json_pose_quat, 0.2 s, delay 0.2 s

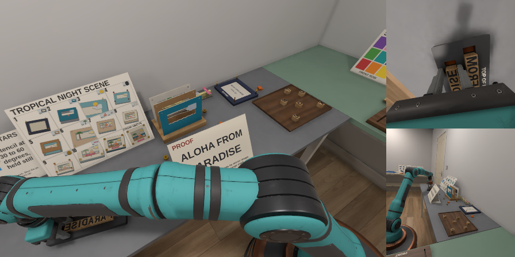R 637 677 32, 0 0 -100, 93 -36 0, 33. Base. Camera 253 432 632, 57 -37 -73, -59 -80 -6
{"arm": {"position": [0.637, 0.677, 0.032], "rotation": [0.000, 0.825, 0.565, 0.000], "gripper": 0.033}, "base": [0.000, 0.000, 0.000]}

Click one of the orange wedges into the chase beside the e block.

{"arm": {"position": [0.632, 0.645, 0.062], "rotation": [-0.001, 0.825, 0.565, -0.010]}}
